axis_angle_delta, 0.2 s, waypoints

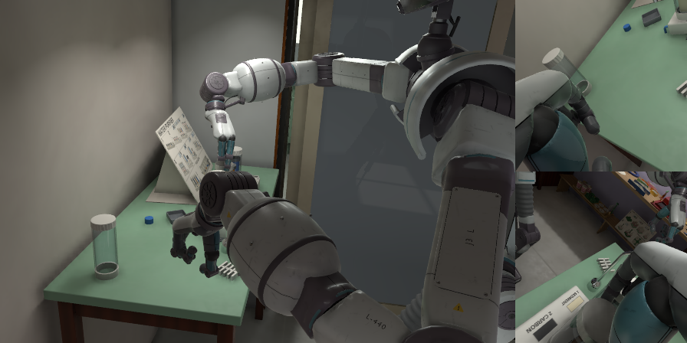R 628 -254 201, 0 1 -100, -41 91 1, 39, tips 21 17 153, 22 98 155, 9 54 92. L 562 250 134, 0 0 -100, -85 53 0, 18, tips 24 -31 133, 25 -86 136, 9 -54 93. Base. Camera 315 1028 663, 15 -93 -34, -98 -18 6

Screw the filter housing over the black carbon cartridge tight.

right position: -0.1 0.2 0.0; rotation: -0.03 0.02 1.00 26.0; thumb: 0.1 -0.1 0.0; index: 0.0 -0.1 0.0; middle: 0.0 0.0 -0.1
left position: 0.0 0.0 0.1; rotation: 0.57 -0.83 -0.01 0.5; gripper: 1.8; thumb: 0.0 0.0 0.0; index: 0.0 0.1 -0.1; middle: 0.0 -0.1 -0.1
base: 0.0 0.0 0.0
